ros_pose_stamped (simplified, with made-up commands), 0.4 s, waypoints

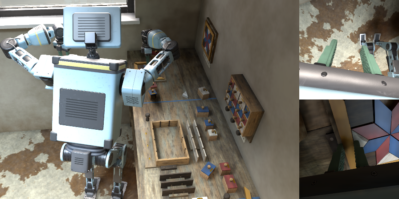R 578 -233 41, -10 -3 -99, -96 -27 10, 20. L 415 319 114, -1 0 -100, -25 -97 1, 49. Base. Camera -1088 -492 1211, 73 10 -68, 16 -99 2
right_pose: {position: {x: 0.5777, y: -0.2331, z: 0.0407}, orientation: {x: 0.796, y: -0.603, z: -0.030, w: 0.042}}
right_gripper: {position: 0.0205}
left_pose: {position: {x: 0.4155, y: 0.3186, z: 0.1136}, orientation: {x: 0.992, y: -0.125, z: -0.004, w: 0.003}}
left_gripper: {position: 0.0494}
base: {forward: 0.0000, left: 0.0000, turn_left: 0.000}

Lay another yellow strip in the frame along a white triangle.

right_pose: {position: {x: 0.5775, y: -0.2330, z: 0.0363}, orientation: {x: 0.800, y: -0.597, z: -0.033, w: 0.039}}
right_gripper: {position: 0.0117}
left_pose: {position: {x: 0.4153, y: 0.3184, z: 0.1137}, orientation: {x: 0.992, y: -0.125, z: -0.002, w: 0.001}}
base: {forward: 0.0001, left: 0.0001, turn_left: 0.000}
